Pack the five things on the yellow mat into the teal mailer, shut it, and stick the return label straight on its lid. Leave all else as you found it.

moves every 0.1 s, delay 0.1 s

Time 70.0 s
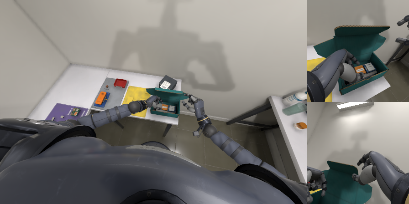C563 R548636322441537572507414550019t515525624i515574624m506543571r490540564l479539557e612608217 L511665326568572487473508404016t515476625i515431626m506456574r490460566l479460559e405616273 E512562

R512496503500491492500i500496501r500500502 L453492499507509500500
R510499505503490492500l500500501 L459490502510511500500
R509501505504490491500 L471488504512513500500
R509502505504490491500 L481488504512514500500
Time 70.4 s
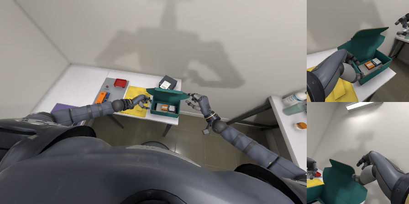C563 R553634323437544564490413549017t515525624i515570625m506543574r490540566l478539560e621599221 L491662326565574487459520411017t515476625i515431625m506456575r490460566l479460559e387600276 E512562

R509502505504490491500 L489487506512514501500
R509502506504490491500i500499500 L494487507512514501500
R509501506504490491500 L495488507512514501500
R508501505504490491500 L495488506512515501500
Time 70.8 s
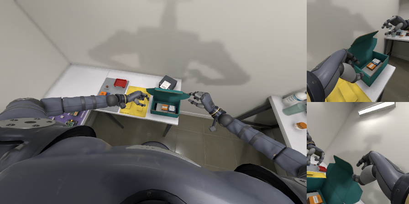C563 R556635325434549557471413541017t515525624i515570625m506543574r490540566l478539560e624593228 L487656329562578487441535427017t515476625i515431625m506456575r490460566l479460559e383588285 E512562

R508501505504490491500 L495488506512515500500
R508501505504490491500 L496488506512514500500
R508501505504491491500 L496488506512514501500
R508501505504491491500 L495487507513514501500
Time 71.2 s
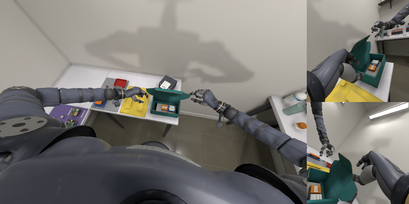C563 R560636327433555550454416530017t515525624i515570625m506543574r490540566l478539560e627589235 L485651332559580489427546449017t515476625i515431625m506456575r490460566l479460559e383580292 E512562

R508501505504490490500 L495487507513514500500
R507501505504490490500 L496487506512514500500
R507501505504490491500 L495488506512514501500
R508501505505490491500 L495488506512514501500
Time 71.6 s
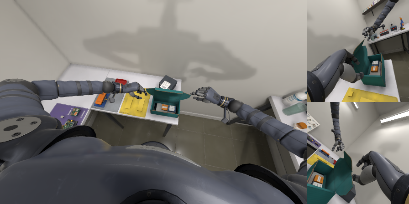C563 R563637329435562544439423517017t515525624i515570625m506543574r490540566l478539560e627586241 L482645335556582493419553475017t515476625i515431625m506456575r490460566l479460559e383575296 E512562

R507501505504490491500 L496488507512514501500
R505501506504490491500 L497489507512514500500
R503502506504490491500 L498491508512514500500
R501502506504490491500 L500493509513514501500
